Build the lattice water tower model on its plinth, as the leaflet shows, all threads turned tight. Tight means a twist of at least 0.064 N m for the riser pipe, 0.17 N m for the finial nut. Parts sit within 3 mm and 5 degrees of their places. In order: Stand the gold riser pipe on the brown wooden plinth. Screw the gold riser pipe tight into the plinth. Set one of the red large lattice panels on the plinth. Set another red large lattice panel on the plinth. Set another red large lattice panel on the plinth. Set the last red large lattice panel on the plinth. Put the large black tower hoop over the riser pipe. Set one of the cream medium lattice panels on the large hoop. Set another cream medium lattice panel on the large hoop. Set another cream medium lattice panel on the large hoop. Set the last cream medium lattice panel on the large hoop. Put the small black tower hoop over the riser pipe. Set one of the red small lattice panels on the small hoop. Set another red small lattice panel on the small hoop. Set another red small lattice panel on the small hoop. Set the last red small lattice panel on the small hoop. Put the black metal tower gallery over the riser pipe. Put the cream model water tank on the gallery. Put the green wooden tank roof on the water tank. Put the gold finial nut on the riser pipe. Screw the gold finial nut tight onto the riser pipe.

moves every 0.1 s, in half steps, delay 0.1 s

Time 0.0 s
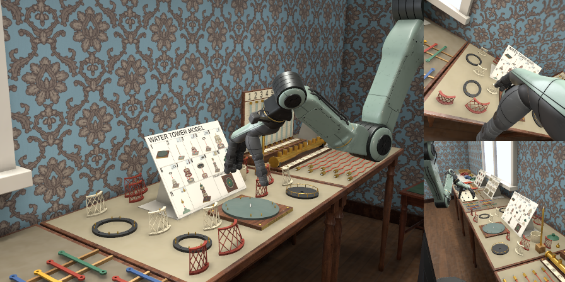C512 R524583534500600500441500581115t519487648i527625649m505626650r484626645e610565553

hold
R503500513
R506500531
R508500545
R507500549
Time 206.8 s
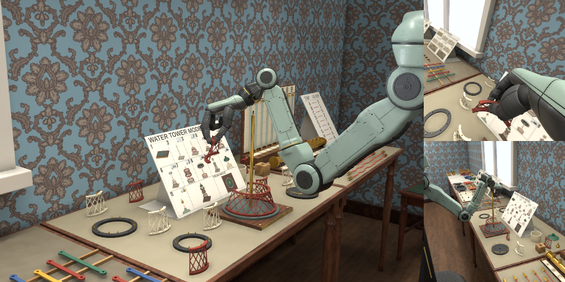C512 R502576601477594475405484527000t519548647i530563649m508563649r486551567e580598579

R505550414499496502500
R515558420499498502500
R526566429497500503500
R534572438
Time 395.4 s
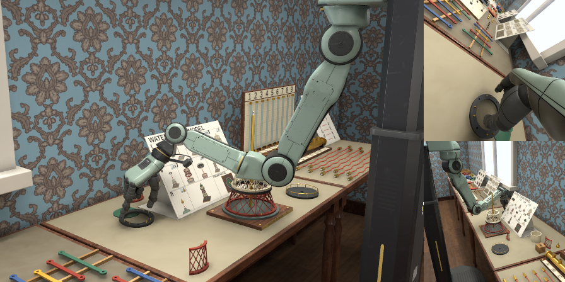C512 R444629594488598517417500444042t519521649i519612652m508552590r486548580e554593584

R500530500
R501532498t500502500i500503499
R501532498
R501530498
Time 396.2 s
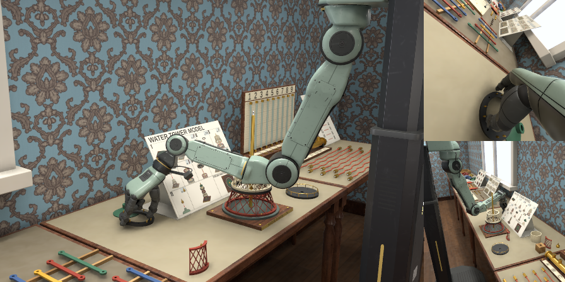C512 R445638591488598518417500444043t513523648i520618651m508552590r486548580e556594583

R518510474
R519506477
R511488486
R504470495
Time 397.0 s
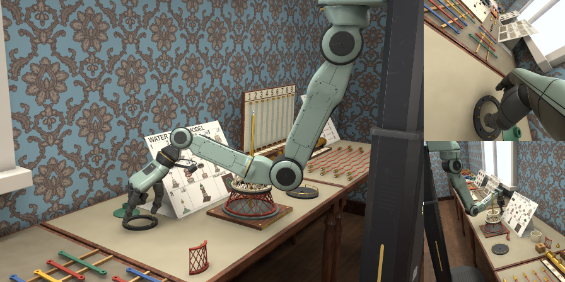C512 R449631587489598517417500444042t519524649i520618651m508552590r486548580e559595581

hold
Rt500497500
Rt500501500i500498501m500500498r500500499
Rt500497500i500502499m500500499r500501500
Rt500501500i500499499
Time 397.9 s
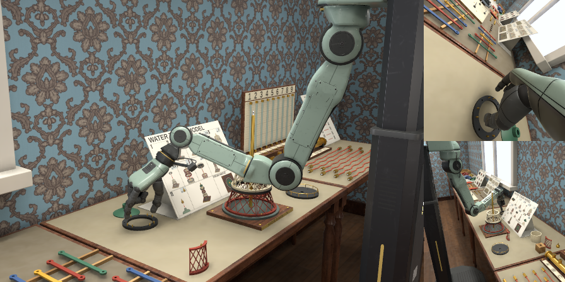C512 R449630587489598517417500444040t519524649i520614650m508552590r486548580e559595581

Ri500495500
Rt500501500i500495500
Ri500495500
Rt500501500i500495500
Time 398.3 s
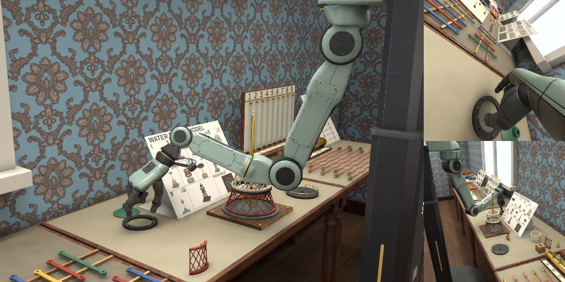C512 R449630587489598517417500444036t519524649i520607650m508552590r486548580e559595581

Rt500502500i500495500
Ri500495500
Ri500495500
Rt500502500i500495500
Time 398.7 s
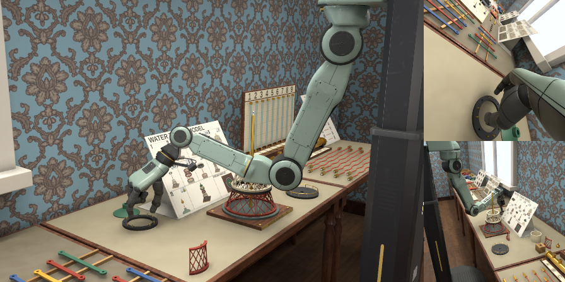C512 R449630587489598517417500444031t519526649i520600650m508552590r486548580e559595581

Ri500495500
Rt500502500i499495500
Rt500503500i499495500
Ri500496500
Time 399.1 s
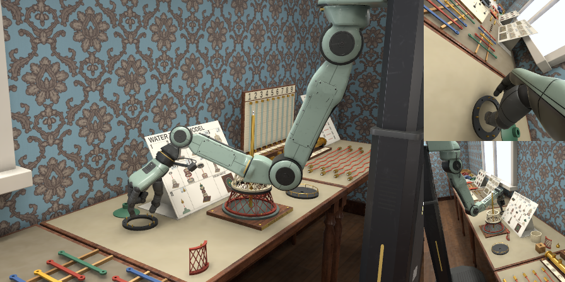C512 R449630587489598517417500444026t519528649i519594650m508552590r486548580e559595581

Rt500496501i501503501m500500506
Rt500482502i504516502m499506527
Rt500470501i508527500m498533551
Rt501469499i508522499m499560551
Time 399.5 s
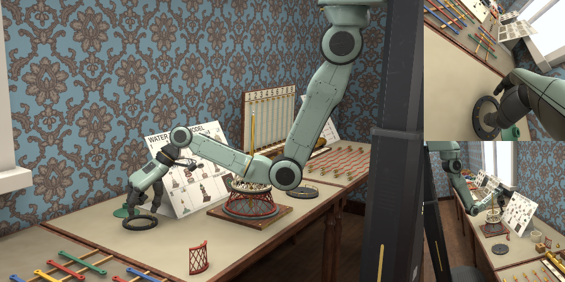C512 R449630587489598517417500444033t519523650i520598651m508552600r486548580e559595581

Rt501478498i507516498m501565530
Rt500486497m503542507
Rt500493498i502504499m502518499
hold
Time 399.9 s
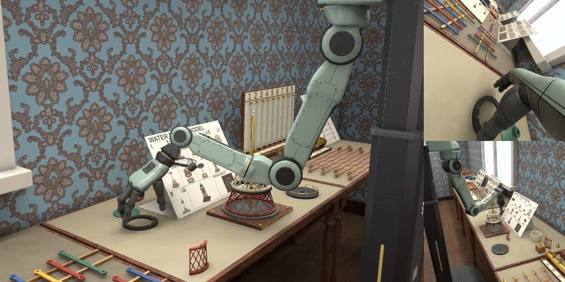C512 R449630587489598517417500444115t520490648i530624650m508623650r486548580e559595581

hold
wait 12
R497498503500506500500t500506501i500496500m500498500
R495496506500514500500t500510501i500493500m500494500
R490492512501520498500t500512501i500491500m500491500
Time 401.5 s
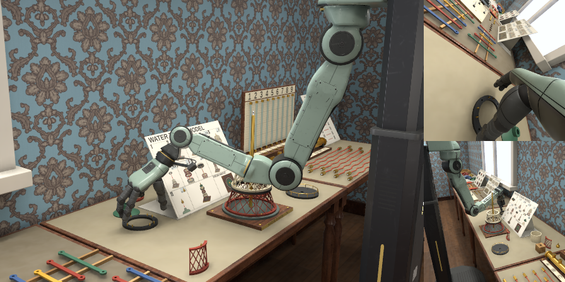C512 R448630587489598517416500446115t520489648i530623650m508625650r486548580e559595581

R485488519501526498500t500511500i501491500m500489500
R480486525500532500500t499511500i501490500m500489500
R479486527500536500500t499511500i500489500m500489500
R477484525500536500500t500511500i500489500m500490500
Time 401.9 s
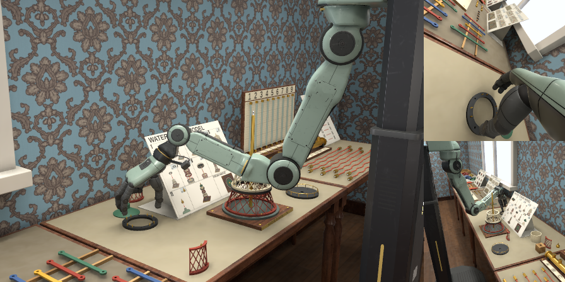C512 R445627591493598519407501464089t520504649i531611650m508612649r486548580e557594581

R477484525500534500500t500511500i500489500m500490500
R477488525499534502500t500511500i500490500m500489500
R476490524497536503500t500510500i500489500m500489500
R478492524497536503500t500508500i500490500m500489500
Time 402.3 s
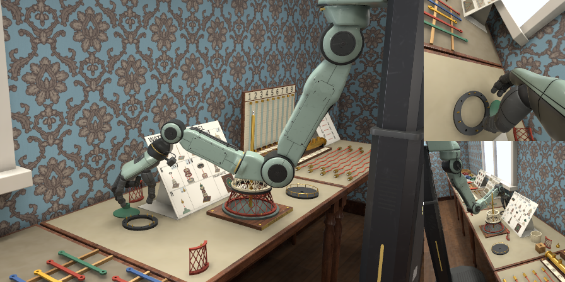C512 R440624597499598519400501490061t519517649i531597650m508599650r486548580e552593580

R480494522497536503500t500501500i500495500m500495500
R480496522497536503500t500502500i500497500m500495500
R480496522497534503500t501500500i499500500m500499500
R481498521496534505500t501506499i500497500m500497500r500500498
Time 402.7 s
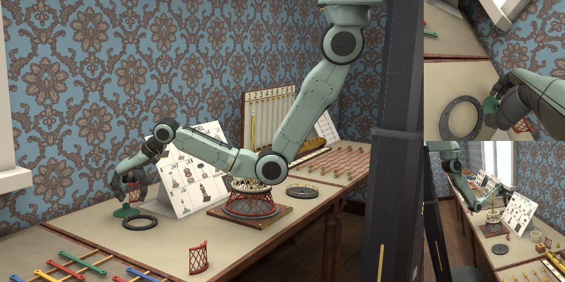C512 R436623602502599516402499519046t519523649i531588650m508589650r486548580e547590580

R482502522496534505500t500501500i500499500r500500499
R484504523496534505500t500503500i500499500
R487506523495536503500t499499500r500500501
R490510522495536503500
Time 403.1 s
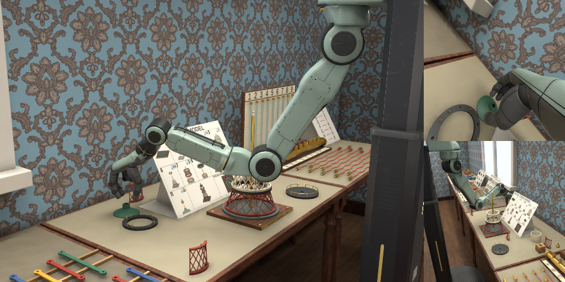C512 R432623607503599512410497544041t520526648i531586650m508587650r486548579e542588580

R488510524493534505500
R490514525493534505500
R493516525493534505500
R497516523495530503500
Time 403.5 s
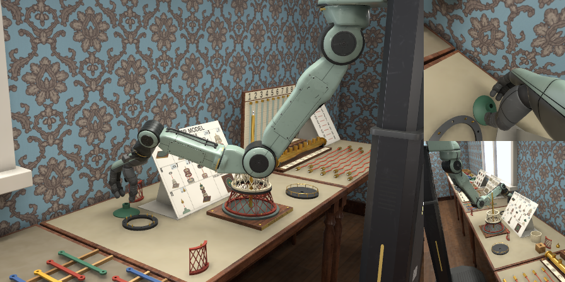C512 R429626612502600505426498567041t519526648i530586650m508586650r486548580e537585581

R499512520496526502500
R497508513496520502500
R499506507497514503500
hold
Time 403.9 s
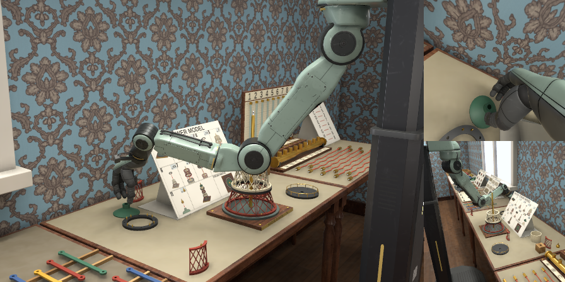C512 R429629616501600501441500581041t519526648i530586650m508586650r486548580e534583582

hold
hold
R500512500
R502524501
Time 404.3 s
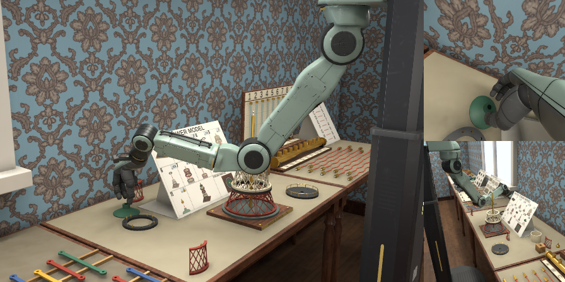C512 R429629616500600501444499583041t519526648i530586650m508586650r486548580e534583582

R502526501
R503522500498502499500
R503514500
hold
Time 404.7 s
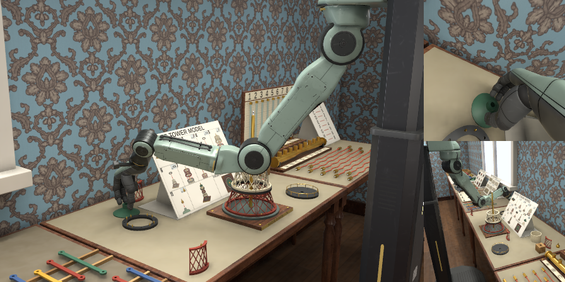C512 R429635616500600500444500583041t519526648i530586650m508586650r486548580e535583582

R500500500
hold
Rt500501500m500499500
Rt500504500i500496500m500496500
Rm500496500
Rt500504500i500496500m500496500
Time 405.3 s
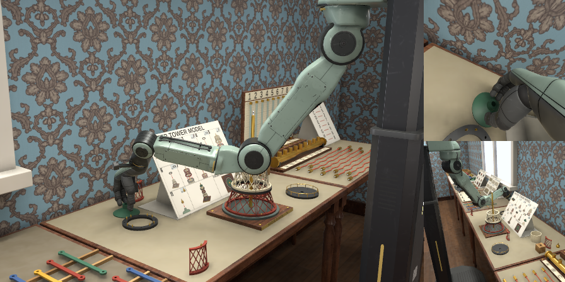C512 R429635616500600500444500583039t519527648i530585650m508585650r486548580e534583582

Rt500503500i500496500m500496500
Rt500503500i500496500m500496500
Rt500503500i500496500m500496500
Rt500503500i500496500m500496500
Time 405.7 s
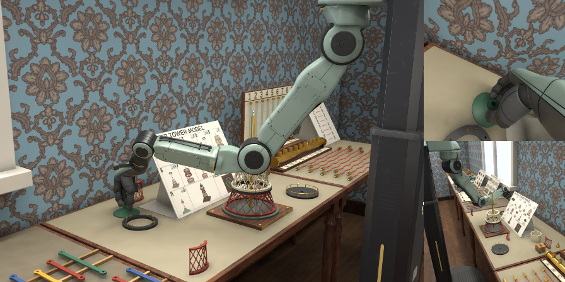C512 R429635616500600500444500583030t520531648i530580650m508580650r486548580e534583582

Rt500503500i500496500m500496500
Rt500503500i500496500m500496500
Rt500504500i500496500m500495500
Ri500496500m500495500
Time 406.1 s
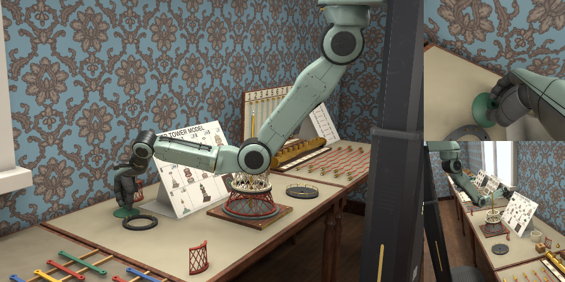C512 R429635616500600500444500583021t520535648i530575650m508575650r486548580e534583582

Rt499500500i500501500m500499500
Rt500506498i500499499m500498498r500500499
Rt501512497i499496499m500496498r500500496
Rt501515496i499493498m500494497
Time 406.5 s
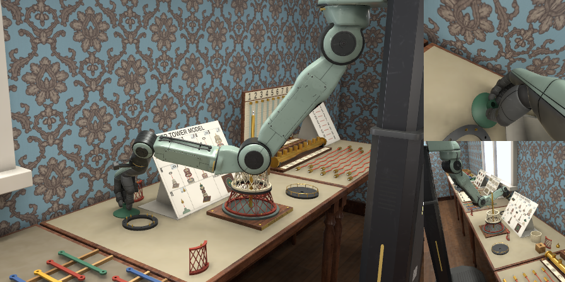C512 R429635616500600500444500583018t520536648i531574650m508573649r486548579e534583582

Rr500500496
Rt501514496i499492497m500493497r500500497
R500498500t501511497i499494498m500494498r500500497
R500484500t501509498i499495499m500495499r500501497
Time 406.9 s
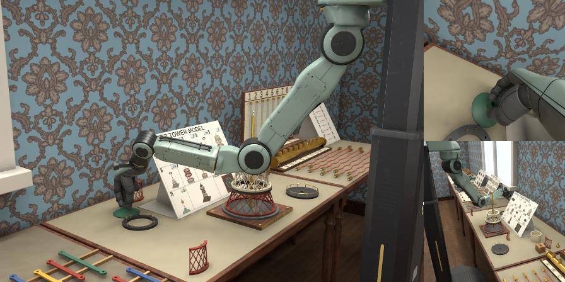C512 R429635616500600500444500583016t520537648i531573649m508572649r486549574e534583582

R500470500r500501497
R499464502r500501497
R500468500r500501497
R500482500
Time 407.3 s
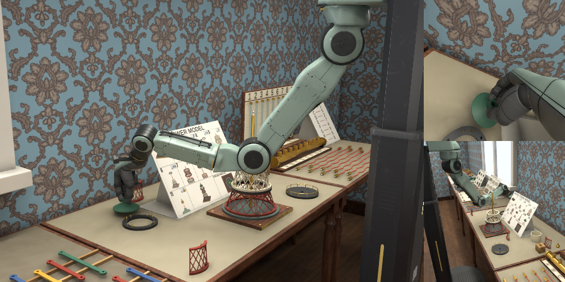C512 R429629616500600500444500583016t520537648i531573650m508572650r486550570e534583582

hold
Rr500502498
R500498500
R500496497
R505492484502496501500
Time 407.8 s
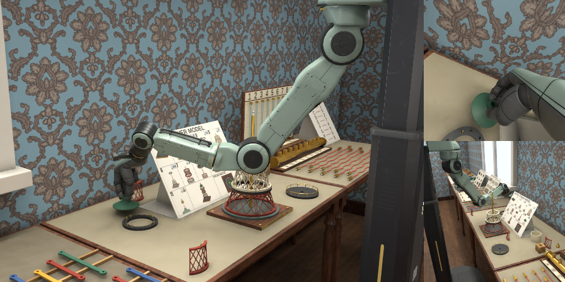C512 R429628616500600500444500583016t520537648i531573650m508572650r486552567e534583582

R512484466504492501500
R531482448506484502500
R549482436507476503500
R565488435506470505500t501511497m499495498
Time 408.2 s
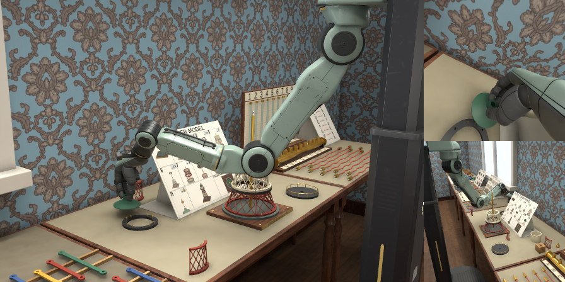C512 R432625609499600503439497579016t520537648i531573650m509572650r486552567e539586579

R576494438507466508500t501512497i499494498
R579502446505466509500t501514496m499494497
R576504453502470510500i499493497
R561502459501478508500
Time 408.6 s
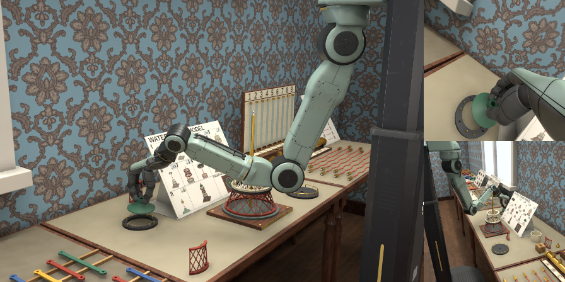C512 R448623596492599507422489561015t520538648i531573650m508572650r486552567e561596575

R542502467501486506500
R521502483499492502500
R507502495t501511497i499494498m500496498
Rt501510498i499494499m500496499
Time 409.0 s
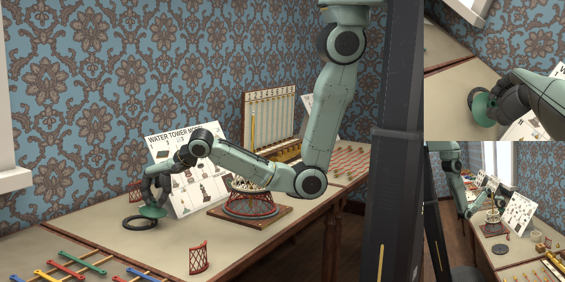C512 R457623589486599507416484551015t520538648i531573649m507571649r486552567e575599574

Rt501509498i499495499m500497499
hold
R500494500
R500484500e500484500
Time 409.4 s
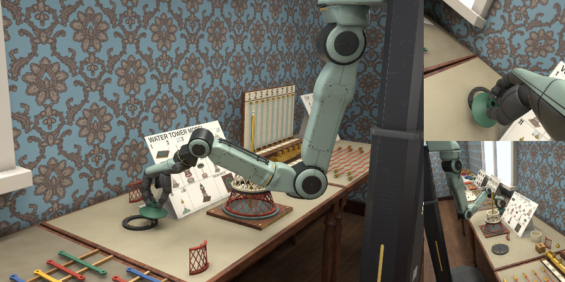C512 R457623589486599506415485551015t520538648i531573650m507572650r486552567e574599574

R500472500e503470500
R500464500e503462500
R500456500e500460500
R500446500e497458500
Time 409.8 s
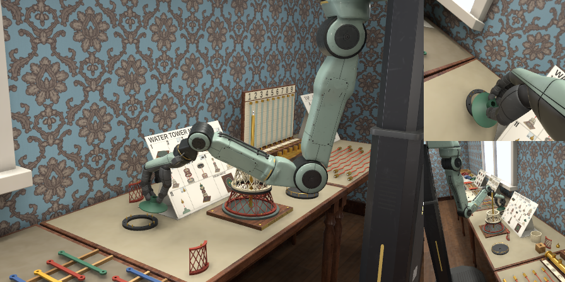C512 R457618589486599506415485551015t520538648i531573650m507572650r486552567e574594574

R500450500e497458500
R500456500e500460500
R500460500e500460500
R500460500e500460500
